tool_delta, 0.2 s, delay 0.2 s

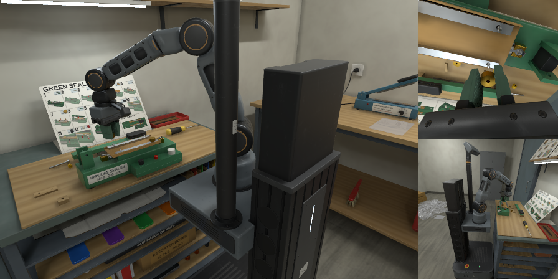R -346 321 824, 0 100 0, -43 0 -90, 22. Base. Camera 467, -1 39 92, 100 2 0

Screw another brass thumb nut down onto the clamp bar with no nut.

R500501508500500491490 B500500500
